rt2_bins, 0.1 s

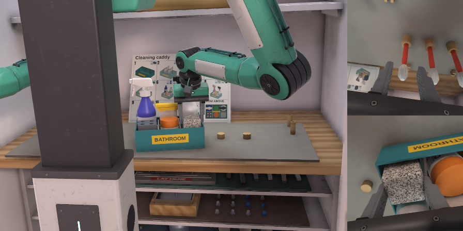R 427 -156 902, 21 4 -98, -19 98 0, 57. L 504 232 944, 43 -3 -90, 6 100 -1, 40. Base. Camera -858 -316 1287, 95 16 -28, 15 -99 -5

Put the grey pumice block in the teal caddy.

0 128 128 128 127 128 128 145 130 128 123 128 128 128 163 128 128 128
